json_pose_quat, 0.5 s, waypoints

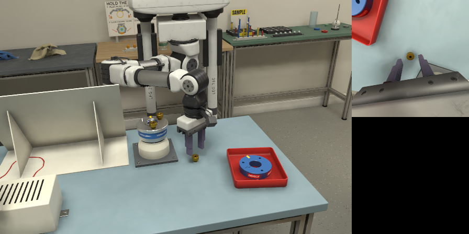R 720 -28 51, -1 0 -100, 61 -79 0, 42. Base. Camera 1557 -156 588, -89 7 -45, 10 99 -4
{"arm": {"position": [0.720, -0.028, 0.051], "rotation": [0.001, -0.947, -0.322, 0.004], "gripper": 0.042}, "base": [0.000, 0.000, 0.000]}

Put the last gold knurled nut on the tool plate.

{"arm": {"position": [0.719, -0.028, 0.018], "rotation": [0.001, -0.941, -0.338, 0.003]}}
